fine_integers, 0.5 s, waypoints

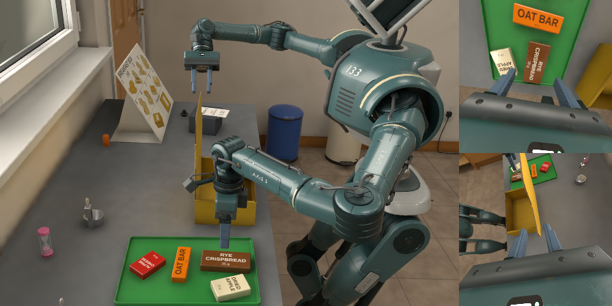R 508 -198 281, -2 69 -72, 100 1 -2, 34. L 425 287 108, 0 0 -100, -6 -100 0, 78. Base. Camera 448 1138 761, -2 -89 -46, -100 1 4
50799,-19803,28059,-17631,-17683,-6949,3415,42460,28682,10767,31361,-1007,-60,7800,0,0,0

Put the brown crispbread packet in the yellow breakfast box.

50759,-19830,28008,-17646,-17678,-6953,3415,42031,28553,3464,31376,-770,50,7202,-6,-7,-1
